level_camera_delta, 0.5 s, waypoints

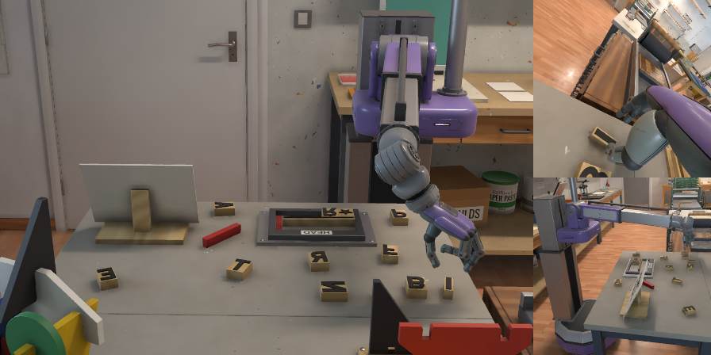R 359 605 1183, 3 100 -1, 97 -3 -24, 43, tips 15 18 122, 24 77 123, 6 76 123, -9 31 78, -19 32 70. Base. Camera 673, 0 34 94, 100 0 0

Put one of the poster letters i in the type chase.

R498527502500500500487t500507500i500494500m500494500r500500500l501500500 B500500500
